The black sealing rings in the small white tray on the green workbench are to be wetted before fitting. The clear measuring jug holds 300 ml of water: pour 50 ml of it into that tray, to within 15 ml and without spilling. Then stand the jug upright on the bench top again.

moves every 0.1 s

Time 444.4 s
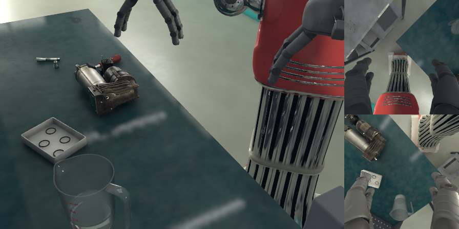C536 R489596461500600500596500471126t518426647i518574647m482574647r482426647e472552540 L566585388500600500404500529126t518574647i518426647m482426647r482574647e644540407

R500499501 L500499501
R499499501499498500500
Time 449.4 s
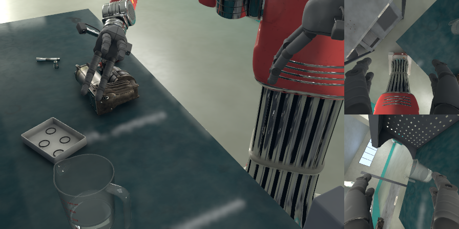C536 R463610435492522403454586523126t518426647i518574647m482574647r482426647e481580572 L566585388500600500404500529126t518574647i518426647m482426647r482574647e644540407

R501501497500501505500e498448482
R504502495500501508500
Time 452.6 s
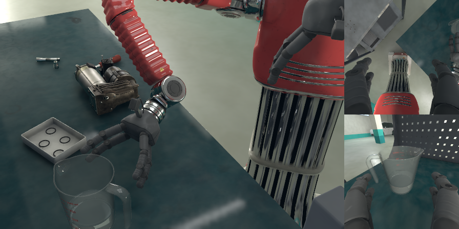C536 R469650399448531420416500554126t518426647i518574647m482574647r482426647e464570490 L566585388500600500404500529126t518574647i518426647m482426647r482574647e644540407

R481511468
R481508470e504507483
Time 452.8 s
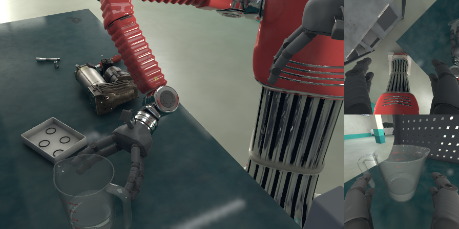C536 R465652392449531420416500554126t518426647i518574647m482574647r482426647e465571484 L566585388500600500404500529126t518574647i518426647m482426647r482574647e644540407

R484505475e504506486
R486502480
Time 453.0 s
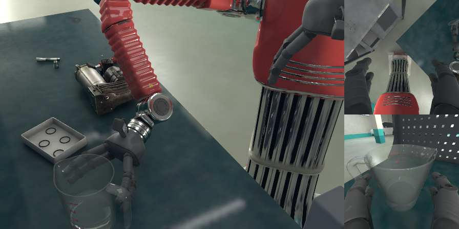C536 R461653387449531420416500554126t518426647i518574647m482574647r482426647e466572481 L566585388500600500404500529126t518574647i518426647m482426647r482574647e644539407

R491500486
R495499492
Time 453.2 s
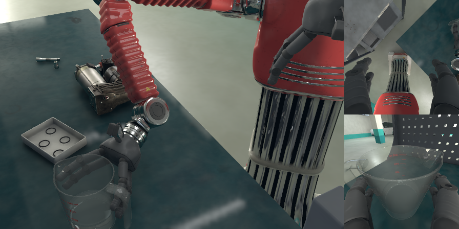C536 R459654384449531420416500554126t518426647i518574647m482574647r482426647e467572479 L566585388500600500404500529126t518574647i518426647m482426647r482574647e644540407

R498499498
hold
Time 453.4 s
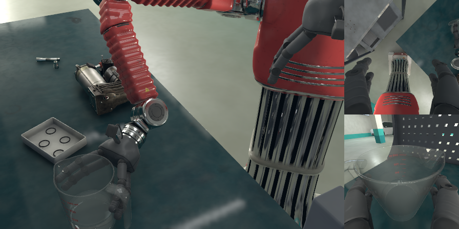C536 R459654383449531420416500553126t518426647i518574647m482574647r482426647e467572479 L566585388500600500404500529126t518574647i518426647m482426647r482574647e644540407

hold
hold
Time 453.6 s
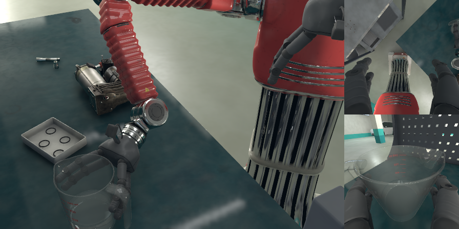C536 R459654383449531420416500553126t518426647i518574647m482574647r482426647e467572479 L566585388500600500404500529126t518574647i518426647m482426647r482574647e644540407

hold
R500498501
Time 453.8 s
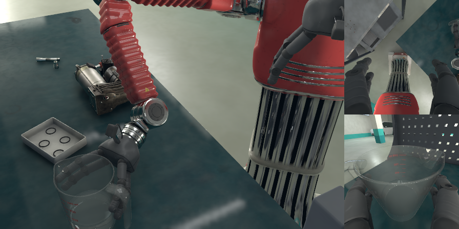C536 R459654383449531420416500553126t518426647i518574647m482574647r482426647e467572479 L566585388500600500404500529126t518574647i518426647m482426647r482574647e644540407

R500497501
R500497502
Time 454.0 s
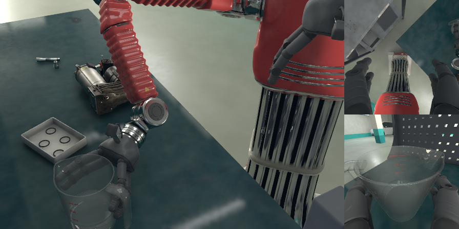C536 R459653384449531420416500553126t518426647i518574647m482574647r482426647e467572479 L566585388500600500404500529126t518574647i518426647m482426647r482574647e644540407

hold
hold
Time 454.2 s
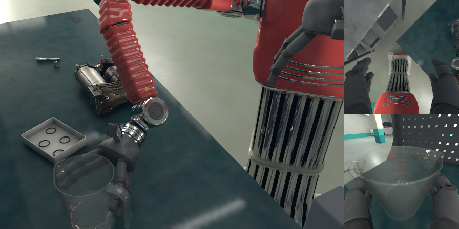C536 R459653384449531420416500553126t518426647i518574647m482574647r482426647e467572479 L566585388500600500404500529126t518574647i518426647m482426647r482574647e644540407

hold
Rt500504500i500496500m500496500r500504500
